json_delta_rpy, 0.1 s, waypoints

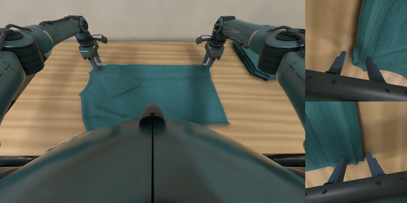R 638 -308 830, -1 -1 -100, 100 1 -1, 50. L 638 316 833, 0 0 -100, -100 0 0, 50. Base. Head 0 57. Camera 99 0 1278, 54 0 -84, 0 -100 0

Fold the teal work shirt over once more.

{"right": {"position": {"x": 3.5, "y": 0.0, "z": 24.4}, "rotation": {"roll": 0.3, "pitch": -0.5, "yaw": -0.3}, "grip": 0.55}, "left": {"position": {"x": 3.4, "y": 0.1, "z": 24.0}, "rotation": {"roll": 0.3, "pitch": 0.0, "yaw": -0.1}, "grip": 0.55}, "base": {"forward": 0.2, "left": 0.0, "turn_left": 0.0}, "head": {"pan": 0.0, "tilt": -0.1}}
